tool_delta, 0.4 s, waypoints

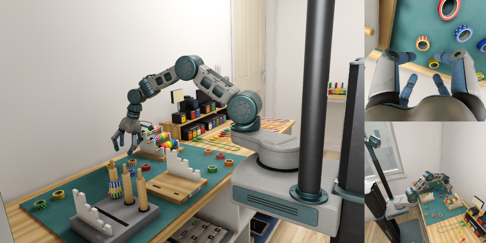R -302 414 1138, -33 94 4, -76 -24 -61, 66, tips 0 -42 157, 43 0 157, 0 42 157, -42 0 157. Base. Camera 1294, -2 26 97, 100 7 0

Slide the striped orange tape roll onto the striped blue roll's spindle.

R496496502501499501501m500500500r500500500 B500500500
